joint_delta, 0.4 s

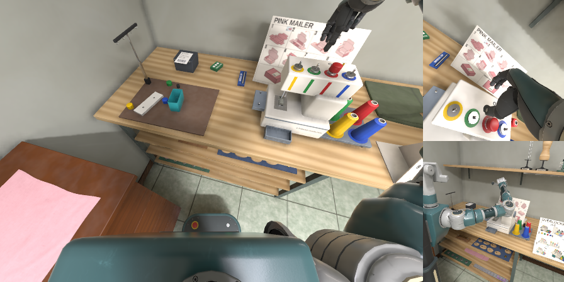R joints 98 58 -70 80 65 -88 37, 633 -380 316, 0 -1 -100, 94 -35 1, 50, tips 15 14 124, 24 79 126, 7 79 126, -10 40 64, -21 39 58. Torso joints 636. Base. Head 0 59. Camera 122 -5 542, 52 0 -86, 0 -100 0

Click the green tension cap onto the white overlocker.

R503445483444488517508501t500500500i500499500m500500500r500501503l500500501 T502 B500500500
